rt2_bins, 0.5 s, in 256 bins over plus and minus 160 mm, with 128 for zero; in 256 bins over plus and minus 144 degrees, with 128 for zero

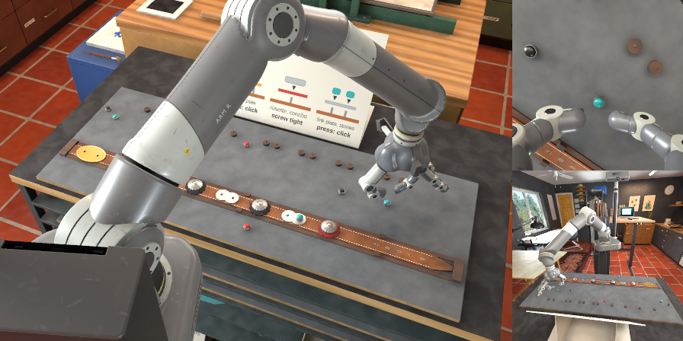R 464 -491 55, -1 1 -100, 37 -93 -1, 24, tips 0 -25 158, 30 124 157, 0 22 160, -30 123 159. Base. Camera -344 -231 958, 69 5 -73, 7 -100 1

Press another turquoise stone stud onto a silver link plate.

0 128 127 125 128 128 127 215 128 128 128 128 128 128 128 128 128 128 128 128 128 128 128
